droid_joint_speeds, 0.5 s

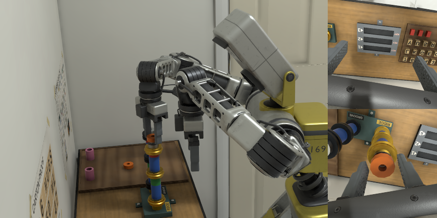R joints 112 11 -83 82 -70 103 -138, 415 7 271, 0 0 -100, -54 84 0, 49. L joints 146 59 -106 115 130 -107 58, 305 245 322, 0 0 -100, 0 100 0, 110. Torso joints 273. Base. Camera 363 1465 945, 1 -93 -37, -100 1 -5

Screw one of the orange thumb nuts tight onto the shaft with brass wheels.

[-0.03, 0.00, 0.05, 0.00, -0.03, 0.03, -0.40, 0.77, 0.00, 0.00, 0.00, 0.00, 0.00, 0.00, 0.00, 0.00, 0.000, 0.000, 0.000, 0.000]
